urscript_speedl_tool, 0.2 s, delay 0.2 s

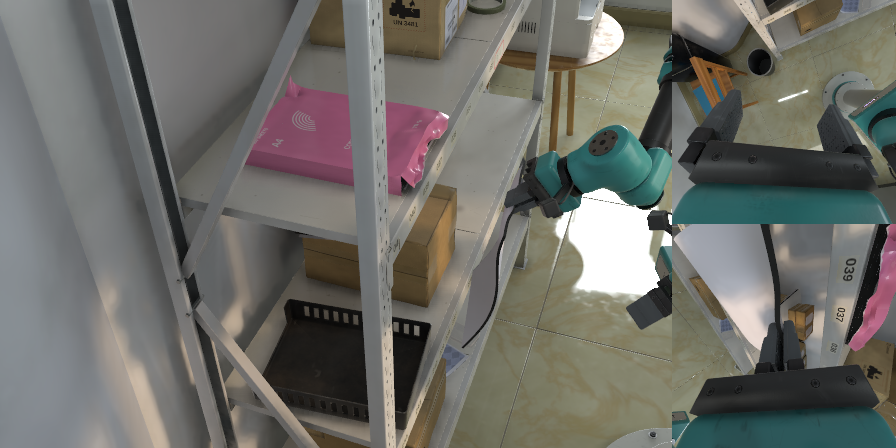R 253 870 1090, -75 61 25, -58 -79 19, 5. L 424 878 838, -46 85 26, 76 22 61, 94. Camera 2133, -4 64 77, 100 7 0

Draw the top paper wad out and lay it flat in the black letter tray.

speedl(in_tool([0.030, -0.114, 0.153, -0.40, 0.04, -0.01]), a=5) # right
rq_move(255) # right
speedl(in_tool([0.000, 0.000, 0.000, 0.00, 0.00, 0.00]), a=5) # left
rq_move(0) # left
